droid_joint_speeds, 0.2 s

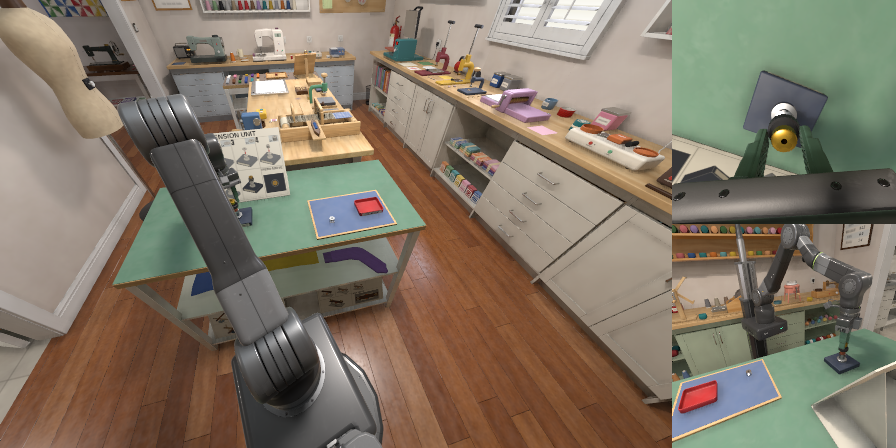R joints -6 53 59 0 68 -6, 695 3 107, 0 0 -100, -21 98 0, 34. Torso joints 452. Base. Camera -96 -38 675, 61 -33 -72, -47 -88 0

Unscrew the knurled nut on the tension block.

[-0.01, 0.01, -0.01, -0.01, 0.00, 2.06, 0.69, 0.000, 0.000, 0.000, 0.00]
